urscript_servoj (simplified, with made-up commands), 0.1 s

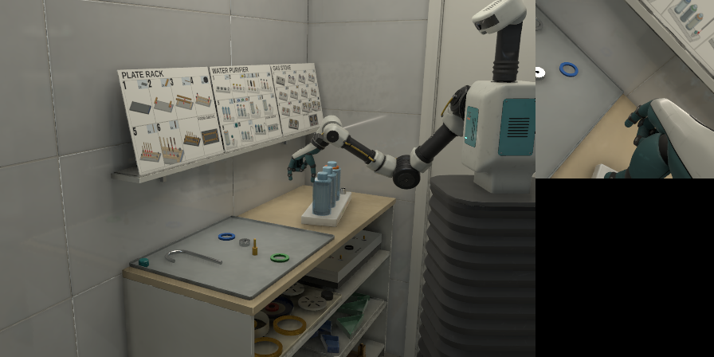R joints 25 28 99 16 -88 20, 532 -411 200, 0 0 -100, 94 -33 0, 47, tips 15 5 125, 15 90 126, 6 43 74, -10 40 66, -21 40 59. Torso joints 425. Base. Camera 627 1468 654, 2 -97 -24, -100 -2 0
servoj([0.4334, 0.4832, 1.7288, 0.2726, -1.5358, 0.3527])
rq_move(130)
set_thumb([0.015, 0.005, 0.125])
set_index([0.015, 0.090, 0.126])
set_middle([0.006, 0.043, 0.074])
set_ring([-0.010, 0.040, 0.066])
set_little([-0.021, 0.040, 0.059])
set_torso([0.425])
set_base([0.000, 0.000, 0.0000])

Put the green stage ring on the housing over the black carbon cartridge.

servoj([0.4341, 0.3665, 1.7046, 0.2662, -1.4812, 0.1789])
set_ring([-0.010, 0.041, 0.066])
set_base([0.000, 0.000, 0.0001])
